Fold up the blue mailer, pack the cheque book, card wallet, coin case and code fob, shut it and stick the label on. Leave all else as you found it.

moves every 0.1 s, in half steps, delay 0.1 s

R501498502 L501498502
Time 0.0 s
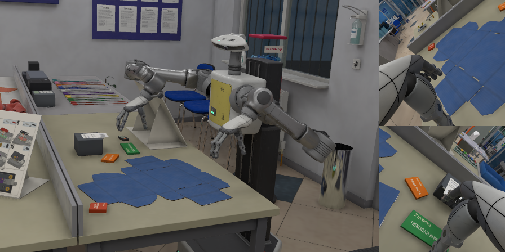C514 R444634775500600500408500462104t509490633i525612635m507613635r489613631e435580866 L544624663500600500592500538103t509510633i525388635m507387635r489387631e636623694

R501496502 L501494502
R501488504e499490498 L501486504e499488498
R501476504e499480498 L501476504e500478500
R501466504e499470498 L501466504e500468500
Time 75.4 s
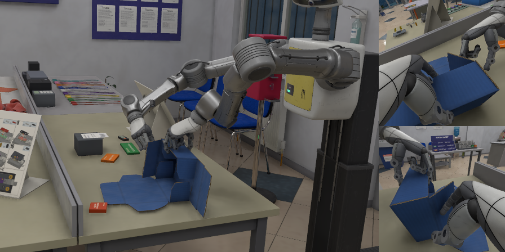C514 R475634690559580487487494401023t514521634i516574634m507547580r489544571e512567767 L497624666498594534596492527040t512490634i516414634m507452567r489453560e550529584

R515504482504472501500i500512502 Lt503472496i502517499
R514504491504482501500i501511502 Lt503472496i501517499
Ri501508501 Lt503471496
L499496503t503471495i501518498
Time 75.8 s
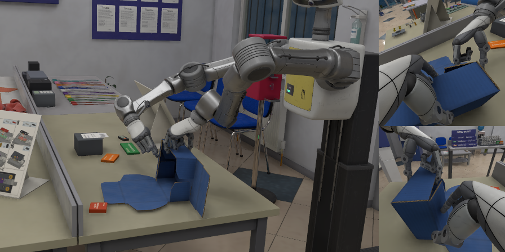C514 R476634688560580500506496400027t514521634i515581635m507547580r489544571e511568753 L497625666498594535596492526041t512490634i517414635m507452567r489453560e549529584

R509500501500498500500 Lt503471495
Ri501503500 Lt503471495
Lt503472496i502516499
Lt503473496
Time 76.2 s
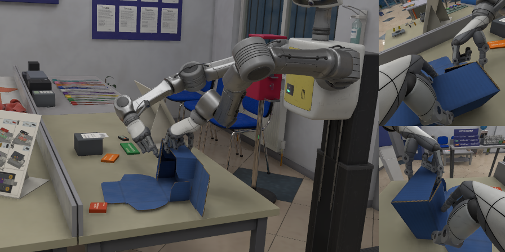C514 R476634688559581502508497400028t514521634i516585636m507547580r489544571e511568752 L497624666499594535596492526041t512490634i516414635m507452567r489453560e549529584

R515504500502494499500t501504500i501496500 Lt502474497i501514499
R523506499502484499500i501494500 Lt503474497
R527508498504478499500t501504500 Lt503474497
R527510498506478498500t500504500i500494500 Lt503472496i501516498
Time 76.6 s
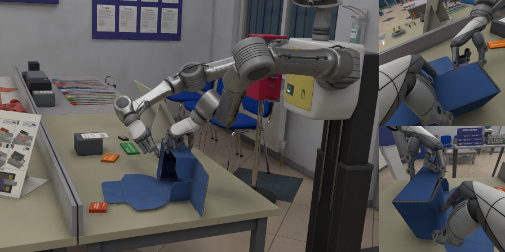C514 R477634688559581505511498401026t514523634i516583636m507547580r489544571e511568750 L497624666499594535596492526041t512491634i517414635m507452567r489453560e549529585

R525508500504484499500i500494500 Lt503469495i501517498
R522504503502492499500t500503500i500494500 Lt503470496
R518502505t501504500i501494500 Lt503471496i501516499
R516502505i501493500 Lt503471496i500515499
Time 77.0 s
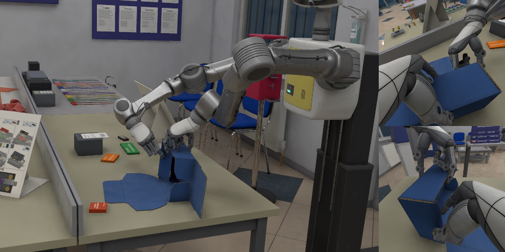C514 R481636687558580515524500403018t515527634i515576636m507547580r489544571e511568745 L497624666499594535596492525041t512491634i517415635m507452567r489453560e549529585

R516502505t501504500i501493500 Lt503471496
Rt501504500i501493500 Lt503471496
R511502503t500501500i501497499 Lt504471496
Rt500507498i501491497m500500499r500500499 Lt504470496i501516499
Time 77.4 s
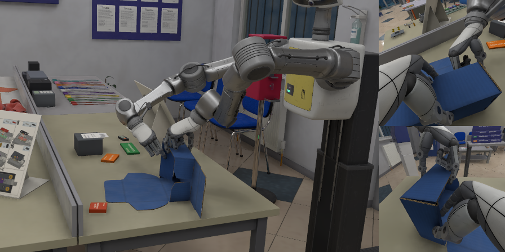C514 R483636688558580515524500403013t515530634i516571636m507547580r489544571e511568748 L497624667499594535597492525042t512491634i517414635m507452567r489453560e549529585

R511502503t501508498m500500498r500500498 Lt504470496
R511500503t501509498i502491498m500500497r500500497 Lt504470496
Rt501510498i502491498 Lt504470496i501517498
R509500503t501511497i502490497m500500498r500500498 Lt504469496i500517498
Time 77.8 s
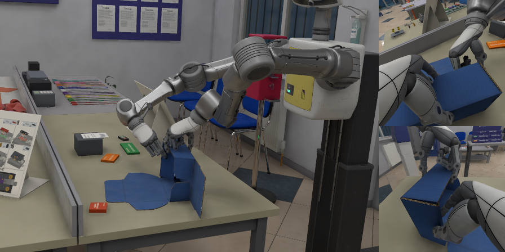C514 R483636688558580515524500403012t515530634i516570635m507547578r489544569e511567749 L497624667499594535597492525042t512491634i518414635m507452567r489453560e549529585

Rt501512497i502488497m500500498 Lt504469496
R509500501t501513496i502487496r500500499 Lt504469495
Rt501514496i502487496 Lt504469495
Rt501515496i502486496m500500499r500501499 Lt504469495
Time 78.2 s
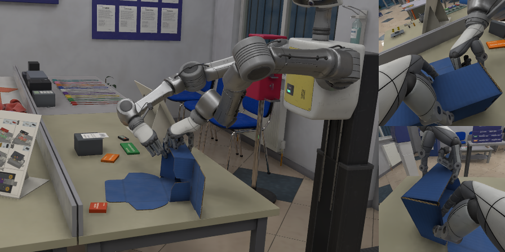C514 R484636688558580515524500403010t515532634i517568635m507547576r489544567e511567749 L497624667499594535597492525042t512492634i517415635m507452567r489453560e549529584

Rt501516496i502486496
Rt501517495i502486496m500500499r500501499 Lt504470496i500515498
Rt502519494i503485495m500500499r500500499
Rt502520494i503484495 Lt505471497i500513499
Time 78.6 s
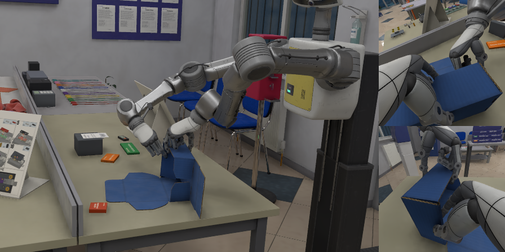C514 R484636688558580515524500403007t516533634i517566635m507547575r489545566e511567749 L497624667499594535597492525042t512492634i517415635m507452567r489453560e549529584

Rt502521493i503483494m500500499r500500499 Lt505472497i500512499
Rt502521493i502482494 Lt505473497
Rt502522492i502482493m500500499r500500499 Li500512499
Rt503523492i503482493
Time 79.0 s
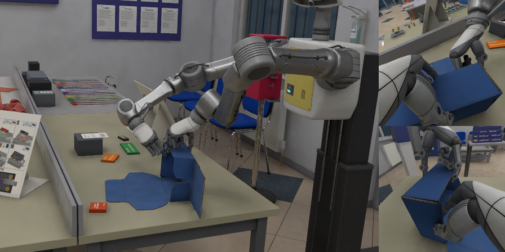C514 R484636688558580515525500403004t516535633i517563634m507547573r489545565e511567749 L497624666499594535597492525042t512492634i517415635m507452567r489453560e549529584

Rt503525491i504481493r500500499
Rt503526490i504481492m500501499
Rt503527489i503480491
Rt503526489i501480490r500500499
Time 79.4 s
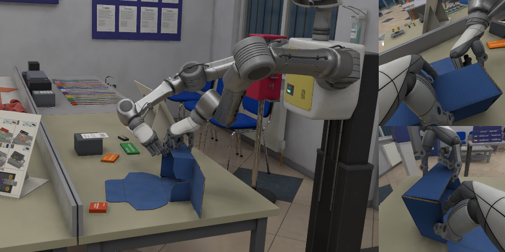C514 R484637688558580515525501403001t516536633i520561634m507547573r489545564e511567749 L497624666499594535597492525042t512492634i517415635m507452567r489453560e549529584

Rt503527489i501478490m500500499 Lt505473497
Rt504528488i503478489r500501499 Lt503487500i500506500
Rt504529488i503477489 Lt500501500i500500501
Rt504530487m500500499 Li500499500
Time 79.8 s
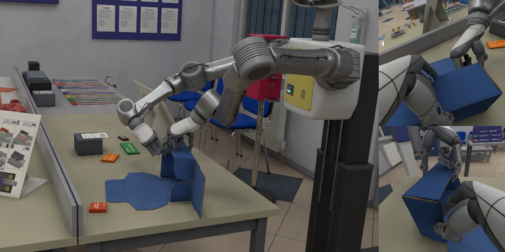C514 R484637688558580515525501403001t516537633i518560634m507548571r489545563e511567749 L497624666499594535597492525043t511493634i517415635m507452567r489453560e549529584

Rt505531486i505476488r500500499
Rt505532485i505475487 Lt500499500i500499499
Rt505532485i505474487m500500499 Lt500499500i500498500
Rt505533484i506473486 Lt500503500i500494500m500500501r500501501
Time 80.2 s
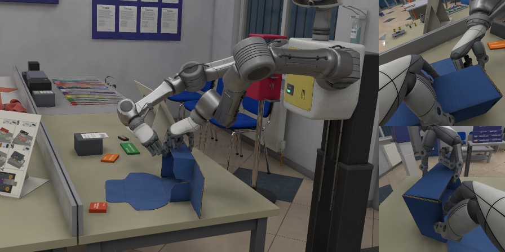C514 R484637688558580515525500403000t517538633i518560634m507548571r489546562e511567750 L497624666498594535596492526047t511496633i517413635m507452567r489453560e549529584

Rt505533483i506473485 Lt499506500i500488500m500501506r500502505
Rt505534483i506472485m500500499r500501499 Lt498509500i499487500m500503508
R504498501t504528487i505477488m500501498 Lt499506500m500501511r500502510
Rt503520493i503485494m500501497r500501498 Lt500501500m500499510r500501509
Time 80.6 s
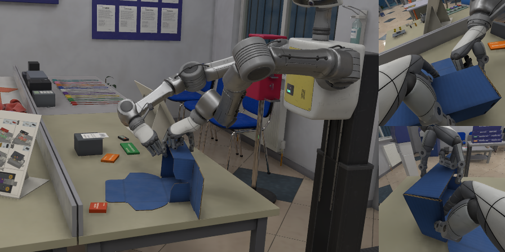C514 R484637688559580515524500403000t517540632i518559633m507548570r489546562e511567750 L496624666498594535596493526057t510502633i517402635m507453572r489455563e549529584

Rt502515495i502490496 Lt501497500m500499505r500501508
Rt502515495 Lt501496500r500500508
Rt502515494i501488495 Lr500499506
R503500503500504500500t503517494i502485495 L502490499t500498500r500499505
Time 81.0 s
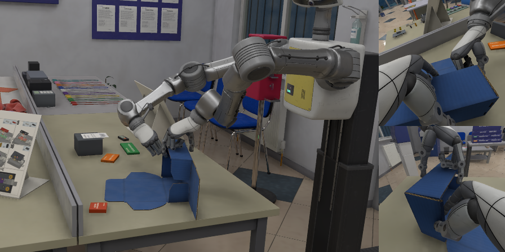C514 R484637688559580515524500403000t517540633i518560634m507549567r489547560e511567750 L497624666498594534596493526059t510502633i516399635m507453581r489457573e549529585

R501504504497512499500 L502472499r500499503
R499504504497512499500 L503458495r500499503
R502504506t503519493i503483494m500500501 L507454489501502502500r500500496e514462485
Rt504523490i504479490 L516464470503504503500r500500494e527472466
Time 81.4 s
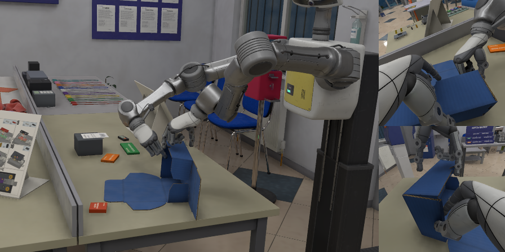C514 R484637688560579510518499402000t517540633i518560635m507549567r489547560e511568753 L497618666498594535596493526057t510500633i516399635m507453580r489456579e550525584

Rt504527488i505474488 L527480447504504505500r500501494e542494442
R504500499t505530485i506471484 L526492450504504505500e540506447
Rt505534482i507468482 L515498474r500500499
Rt506538478i508465479 Lr500500499
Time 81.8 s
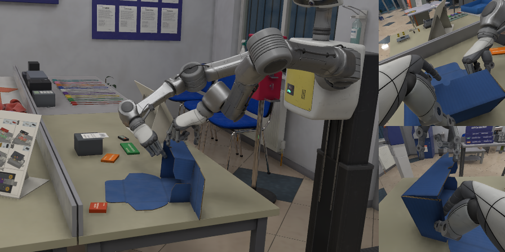C514 R484638688560579510518499402000t517540633i518559634m507549568r489547560e511568753 L501614657495593537597495523057t510500633i516399635m507453580r489457572e558522574

Rt506538479
Rt506537479
Rt506537479
Rt506537479 L504498494t501496500i500503500
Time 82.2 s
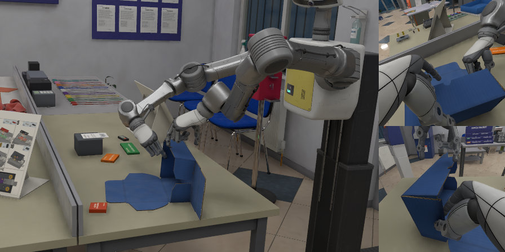C514 R484638688560579510518499402000t517541633i518559634m507549568r489547560e511568753 L501614657496593537597495523057t510500633i516399635m507453580r489457571e559522573

Rt506537479 L513500475501502504500t501493500i500506500
Rt506537479 L526502450504504507500t502490500i500509500
Rt506537479 L536502423505506509500t502489500i500511500e573522426
Rt506537479 L544502408505508509500t502489500i500511500e592520420
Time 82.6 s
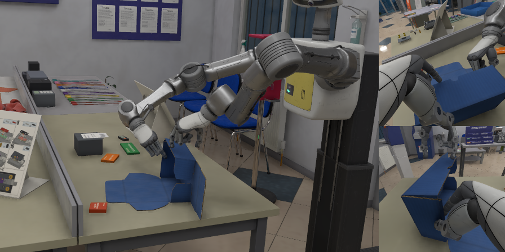C514 R484638688560579510518498402000t517541633i518559634m507549568r489547560e511568753 L504614649493592539598498521046t512492633i516406635m507453580r489457571e564524567

Rt506537479 L547502405507510508500t500494500i500506500e606522420
Rt506537479 L545504406507510510500t501480498i501519498m500500497r500499498e610520429
Rt506537479 L545504406507508510500t500501500i500502500m500499500r500499500
Rt506537479 L545504406507508510500t499503500i500501500r500500501
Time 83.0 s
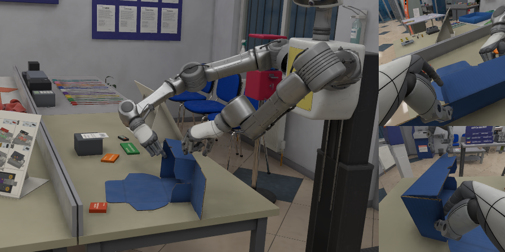C514 R484638688560579510518499402000t517541633i518559634m507549568r489547560e511568753 L513615629489590543599505515023t514477633i517422635m507453579r489456570e586528550

Rt506537479 L543502406507508510500t499507501i500493501m500500502
Rt506537479 L542502409507508508500
Rt506537479 L536502423506506506500i500498500
Rt506537479 L528502443506506504500
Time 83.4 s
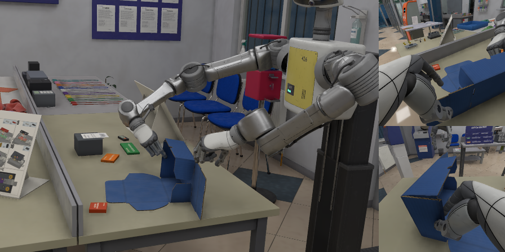C514 R484638688560579510518499402000t517541633i518559634m507549568r489547560e511568753 L523616608486587548599511509031t513483634i517417635m507453581r489457572e613533540

Rt506537479 L514502470
Rt506537479 L504500494501500502500
Rt506537479 L499498504
Rt506537479
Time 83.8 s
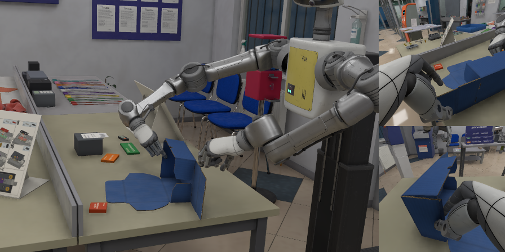C514 R484638688560579510518499402000t517541633i518559634m507549568r489547560e511568753 L525616602485585550599513508031t513482634i517416635m507453581r489457572e624537538

Rt506537479
Rt506537479
Rt506537479 L501498504
Rt506537479 L500498506
Rt506537479
Rt506537479
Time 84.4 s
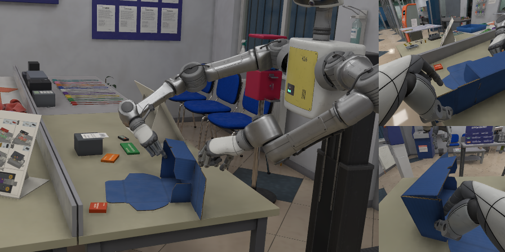C514 R484638688560579510518499402000t517541633i518559634m507549568r489547560e511568753 L525616603485585550599513508031t513482634i517416635m507453581r489457572e623537538

Rt506537479
Rt506537479
Rt506537479
Rt506537479 Le504514499
Rt506537479
Rt506537479 Le508524499
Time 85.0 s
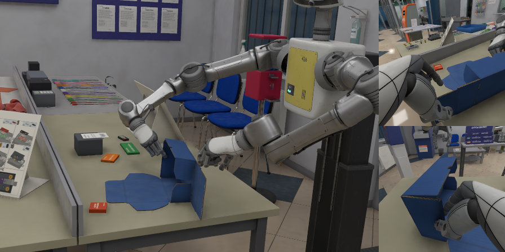C514 R484638688560579510518499402000t517541633i518559634m507549568r489547560e511568753 L525616603485585550599513508031t513482634i517416635m507453581r489457572e624538538

Rt506537479 Le513530500
Rt506537479 Le515530500
Rt506537479 Le513530500
Rt504530485i506472485m500500499 Le515530500
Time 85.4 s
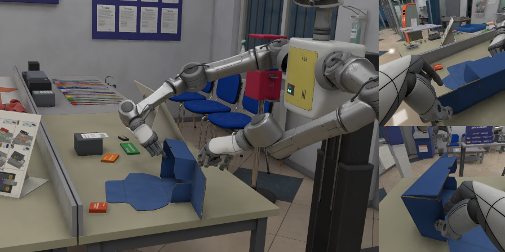C514 R484638688560579510518499402000t517541633i518559634m507549568r489547560e511568753 L525616603485585550599513508031t513482634i517416635m507453581r489457572e627543538

Rt504530485 Le513536502
Rt505534482i507469482 Le516542503
Rt506537479i508465479 Le514542504
Rt506537479m500500501 Le514548506
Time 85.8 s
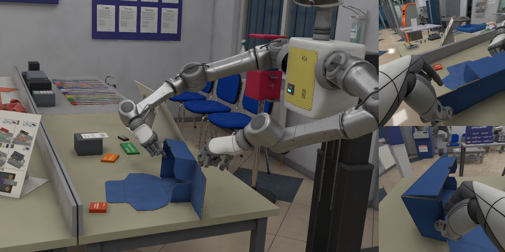C514 R484638688560579510518499402000t517541633i518559634m507549567r489547560e511568752 L525616603485585550599513508031t513482634i517416635m507453581r489457572e631550538

Rt506537479 Le517554507
Rt506537479 Le516560512
Rt506537479 Le518568515
Rt506537479 Le517576520
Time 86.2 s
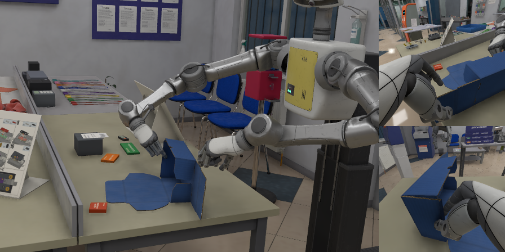C514 R484638688560579510518499402000t517541633i518559634m507549568r489547560e511568753 L525616603485585550599513508031t513482634i517416635m507453581r489457572e636561540

Rt506537479 Le515586527
Rt506537479 Le514594536
Rt506537479 Le508602546
Rt506537479 L496504499499502498500t501498500i500502500e494584540
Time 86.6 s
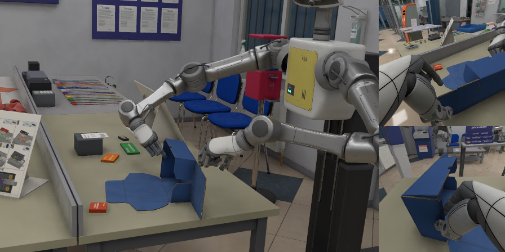C514 R484638688560579510518499402000t517541633i518559634m507549568r489547560e511568753 L525616603485585550599513508031t513482634i517416635m507453581r489457572e640579546

Rt505537479 L479514492501508491500t501495500i500504500e463530514
Rt505537479 L469522489502512487500i500504500e448492494
Rt505536480i507467480 L477530493501508491500i500504500
Rt504529486i506473486m499500499 L491536497t501497500i500504500
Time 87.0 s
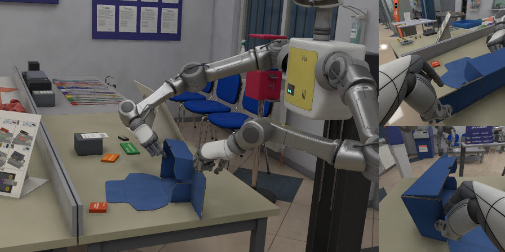C514 R484638688560579510518499402000t517541633i518559634m507549568r489547560e511569752 L521619602492585552600507503026t514479634i517419635m507453581r489457572e635587550

Rt504532484i506471484 L500536500i500504500
Rt505536481i507467481 L501530502t501497500i500504500
Rt506537479i508465479 L501516502t500497500i499504500
Rt505537479m500500501 Lt500497500i499504500
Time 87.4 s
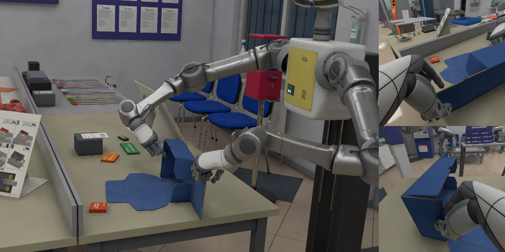C514 R484638688560579510518499402000t517541633i518559634m507549567r489547560e511568753 L520627601494585552600506501020t514475634i517424635m507453580r489457572e634590551

Rt505537479 Lt501497500i500504500
Rt505537479 Lt500496500i500505500
Rt505537479 Li500505500
Rt505537479 Lt501497500i500505500
